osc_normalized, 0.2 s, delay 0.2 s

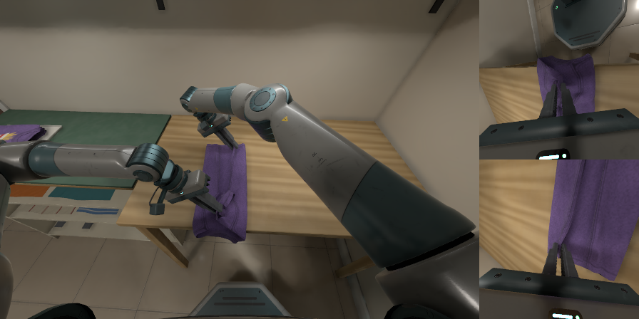R 695 27 31, 0 -53 -85, 0 85 -53, 9. L 397 77 44, 0 -50 -86, 0 86 -50, 11. Base. Head 0 48. Camera 135 3 571, 67 0 -75, 0 -100 0

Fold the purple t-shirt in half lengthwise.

[0.003, 0.027, 0.015, 0.012, 0.005, 0.001, 0.60, 0.000, 0.023, 0.013, -0.001, 0.004, 0.000, 0.57, 0.000, 0.000, 0.000, 0.000, 0.000]
